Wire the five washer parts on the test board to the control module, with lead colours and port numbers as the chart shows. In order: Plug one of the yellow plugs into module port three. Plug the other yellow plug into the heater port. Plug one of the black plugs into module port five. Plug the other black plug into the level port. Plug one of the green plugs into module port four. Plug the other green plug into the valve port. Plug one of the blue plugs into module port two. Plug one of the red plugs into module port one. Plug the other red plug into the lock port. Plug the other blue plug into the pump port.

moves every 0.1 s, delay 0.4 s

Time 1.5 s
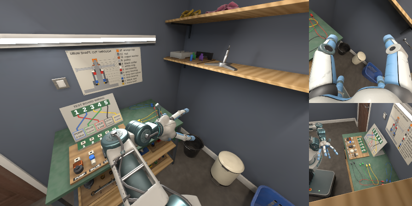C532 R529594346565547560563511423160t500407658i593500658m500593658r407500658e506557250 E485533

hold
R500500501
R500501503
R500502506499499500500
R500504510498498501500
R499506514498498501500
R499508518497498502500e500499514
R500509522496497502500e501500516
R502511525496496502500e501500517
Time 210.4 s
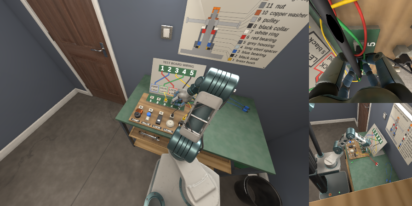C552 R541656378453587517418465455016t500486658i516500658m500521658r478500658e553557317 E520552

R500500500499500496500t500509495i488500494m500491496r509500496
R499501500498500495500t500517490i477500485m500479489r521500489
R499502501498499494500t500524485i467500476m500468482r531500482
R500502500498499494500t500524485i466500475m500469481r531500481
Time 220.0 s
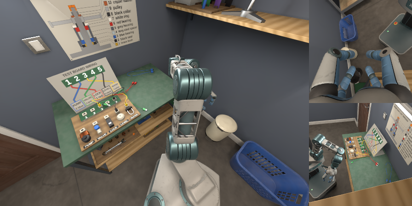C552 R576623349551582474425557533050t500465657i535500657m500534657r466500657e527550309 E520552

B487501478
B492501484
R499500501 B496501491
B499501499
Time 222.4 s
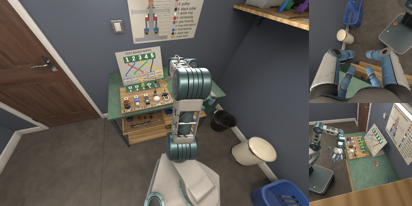C552 R576623349551582474425557533050t500465657i535500657m500534657r466500657e526550309 E520552

B499502566
B499502560
B498502554
B498502548
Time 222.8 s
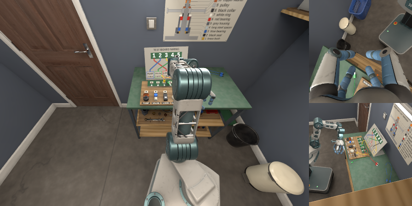C552 R575623349551582474425557533050t500465657i535500657m500534657r466500657e526550310 E520552

R501500499 B499502542
R501500500 B499502534
B499502525
B499502518
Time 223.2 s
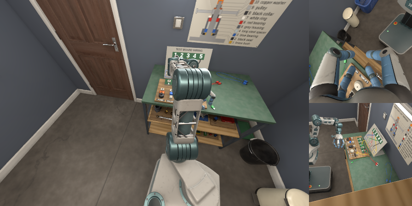C552 R575623349551582474425557533050t500465657i535500657m500534657r466500657e526550309 E520552

R501500500 B499502510
B502502503
B510502500
B521502497
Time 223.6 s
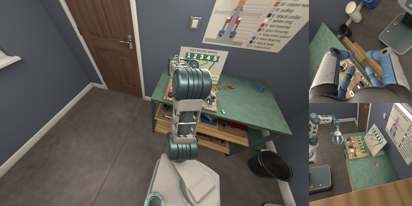C552 R576623349551582474425557533050t500465657i535500657m500534657r466500657e526550310 E520552

B533501491
B543501486
R502501501 B552500487
B558500488
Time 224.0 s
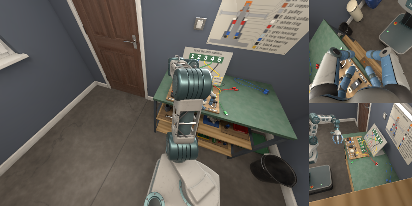C552 R576623349551582474425557533050t500465657i535500657m500534657r466500657e526550310 E520552

B561499489
B563499490
B562498491
B558498493
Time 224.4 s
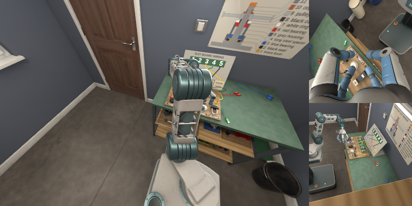C552 R576623349551582474425557533050t500465657i535500657m500534657r466500657e526550310 E520552

B552498494
B543498496
B533498497
B522498500
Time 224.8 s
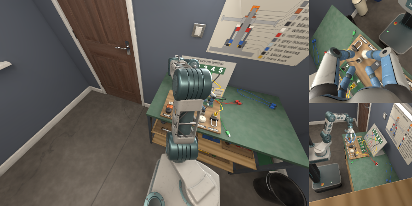C552 R576624349551582474425557533050t500465657i535500657m500534657r466500657e526550309 E520552

B510498501
hold
hold
hold
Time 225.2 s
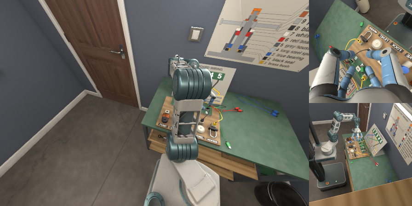C552 R576624349551582474425557533050t500465657i535500657m500534657r466500657e526550309 E520552

hold
hold
R500512507 B500500500
R500526515
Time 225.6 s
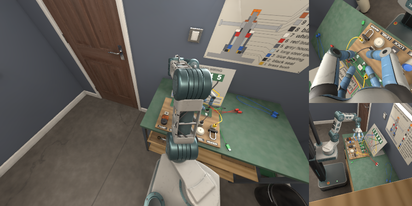C552 R576623349551582474425557533050t500465657i535500657m500534657r466500657e526550310 E520552

R500536519
R500539517
R500534510
R500526504
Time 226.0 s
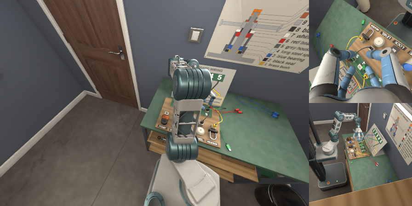C552 R576625350551582474425557533050t500465657i535500657m500534657r466500657e526551311 E520552

R499514501
hold
hold
hold
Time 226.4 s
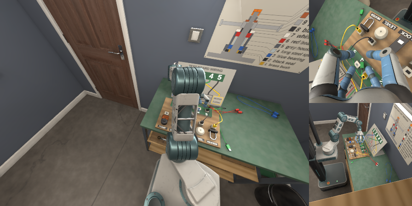C552 R576641356552581474425558533050t500465657i535500657m500534657r466500657e527556319 E520552

hold
R507512508500501499500t500505500i496500500m500496500r504500500
R512523514499502498500
R510519511499501499500t500505500m500496500r504500500
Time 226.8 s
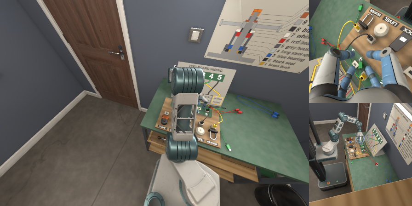C552 R576644357551582474425558533050t500465657i535500657m500534657r466500657e527556320 E520552

Rt500503500i496500500m500496500r504500500
Rt500503499i496500499m500496499r504500499
R500501500t500501500i498500500m500498500r502500500
R501510501t500503499i497500499m500497499r503500499
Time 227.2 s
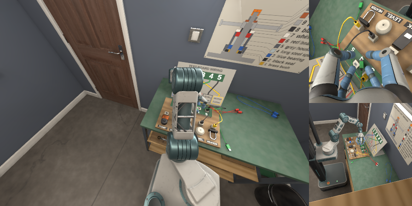C552 R578649360552581473426559534045t500469658i533500657m500532657r468500657e528560325 E520552

R501516501t500504501i497500501m500497501r503500501
R500513501t500503500i498500500m500498500r502500500
R500506502t500503499i496500499m500495499r504500499
R500501502t500504498i493500498m500493498r507500498
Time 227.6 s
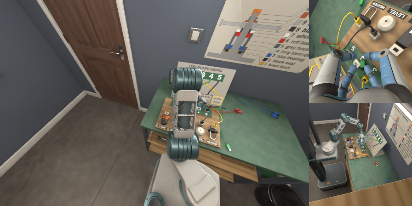C552 R579651361552581473426559534037t500472657i529500657m500528657r472500657e529561326 E520552

R500500502m500493498
hold
hold
Rt500501500
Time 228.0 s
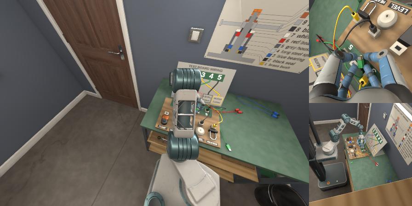C552 R579656361552581473426559533031t500476657i526500657m500526657r474500657e529563329 E520552

Ri499500500r501500500
Rt500501500
R501499500t500501500m500497499
R501491500i499500500r501500500
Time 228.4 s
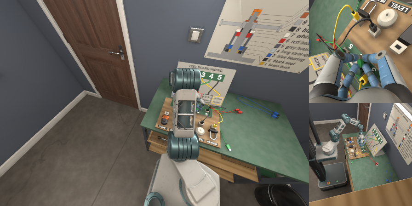C552 R579656362552581473426559533023t500479656i520500655m500521656r480500655e529563329 E520552

R501481500t500501500
R500475500m500498500r501500500
R500475500t500501500i499500500
R500484500t500501502i500500502m500501503r500500502
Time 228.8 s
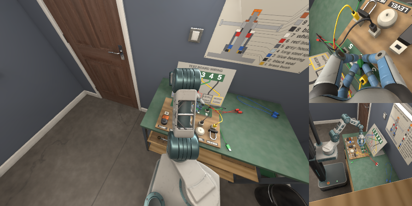C552 R579656362552581473426559533022t500480656i519500655m500521655r481500655e529563329 E520552

R500494500t500498501i501500501m500502501r499500501
Rt500501499i497500499m500498499r503500499
Rt500501500i501500500m500499500r500500501
Rt500504499i496500498m500495498r504500498
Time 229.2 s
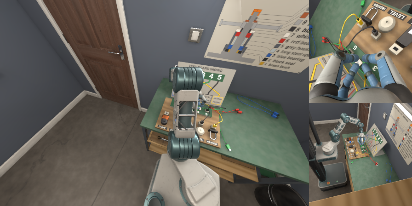C552 R579646362552581473426559534018t500481656i518500655m500518655r482500655e529560326 E520552

Ri497500499m500496499r503500499
Rt500499501i501500502m500502502r499500501
Rt500499501i501500501m500501501r501500501
R500500499t500490501i510500502m500511502r489500502
R497499496t500483501i517500501m500518501r482500501
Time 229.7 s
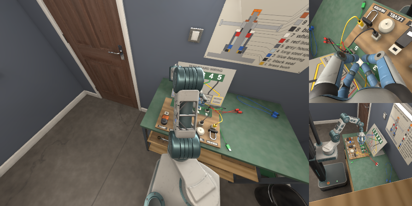C552 R579645362552581473426559534016t500482656i518500656m500517656r483500656e529559325 E520552

R495498493e493498493
R494498491
R493498491i505500500
R495499492
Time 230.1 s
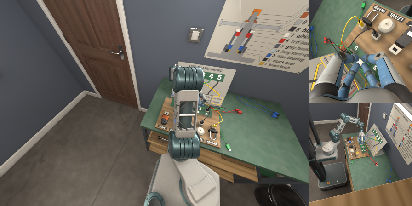C552 R579645362552581473426559533018t500481657i518500656m500518656r483500657e529559325 E520552

R496499495
hold
R500500499
hold
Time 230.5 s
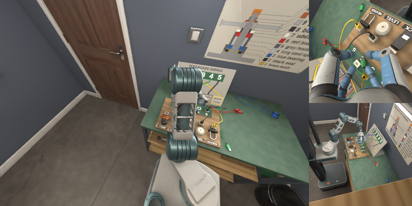C552 R577644358552581473426559534050t500465658i534500657m500534657r466500657e527558322 E520552

hold
hold
R503503504493500500500t500502499i498500499m500498499r502500499
R505506508486499499500t500505498i493500498m500493498r507500498
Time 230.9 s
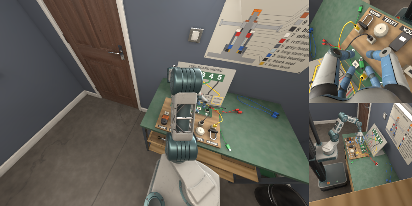C552 R576644357552581473426559533050t500465658i535500657m500535657r466500657e526557321 E520552

R507511511480499499500t500502500i499500500m500498500r501500500
R505511508482499500500t500503499i496500499m500495499r505500499
R503508503490500500500t500501501i500500501m500500501r500500501
Rt500501500i497500500m500497500r503500500
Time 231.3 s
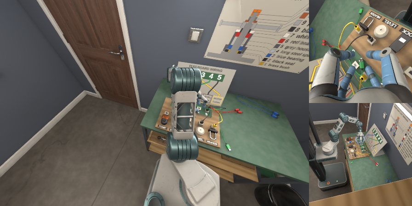C552 R576644358552579468426561529049t500466657i534500657m500534657r466500657e527559324 E520552

R499500499499500500500t500500501i500500501m500501501r499500501
Rt500502499i497500499m500497499r503500499
Rt500500501i501500501m500501501r499500501
R501500500500499500500
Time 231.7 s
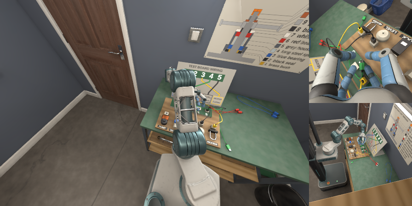C552 R578648360553571454426566516042t500469657i530500656m500530657r470500656e530573340 E520552

R502503501497495501500t500499501m500502501
R504505501494492502500
R503504501496494502500
R501502501498497501500
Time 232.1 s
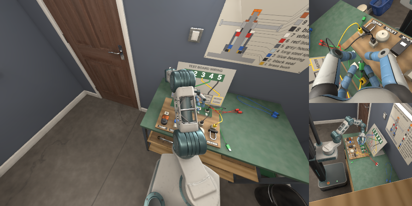C552 R578648360553571454426566515041t500470658i530500657m500530657r470500657e530573341 E520552

R500505500497495501500
R501511501496493501500
R501514500497495501500
R501515500t500507500i494500500m500494500r506500500
